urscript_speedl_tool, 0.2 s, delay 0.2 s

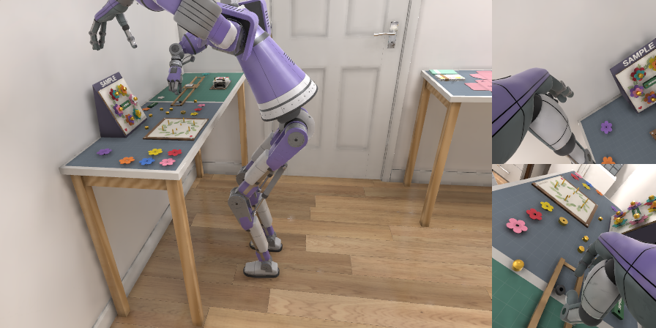R -368 507 1700, 0 100 -4, -11 -4 -99, 13, tips 17 27 107, 17 66 108, 6 44 74, -10 41 66. L -419 167 1132, 0 100 0, 98 0 -17, 96, tips 15 12 123, 21 -106 124, 4 -106 125, -13 -107 122. Base. Camera 1346, -2 48 88, 100 5 0

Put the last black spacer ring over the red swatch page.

speedl(in_tool([-0.004, 0.000, 0.007, -0.01, -0.01, -0.02]), a=5) # right
rq_move(220) # right
set_thumb([0.000, 0.000, 0.000]) # right
set_index([0.000, 0.000, 0.000]) # right
set_middle([0.000, 0.000, 0.000]) # right
set_ring([0.000, 0.000, 0.000]) # right
speedl(in_tool([0.000, 0.000, 0.000, 0.00, 0.00, 0.00]), a=5) # left
rq_move(0) # left
set_thumb([0.000, 0.000, 0.000]) # left
set_index([0.000, 0.000, 0.000]) # left
set_middle([0.000, 0.000, 0.000]) # left
set_ring([0.000, 0.000, 0.000]) # left
set_base([0.000, 0.000, 0.00])
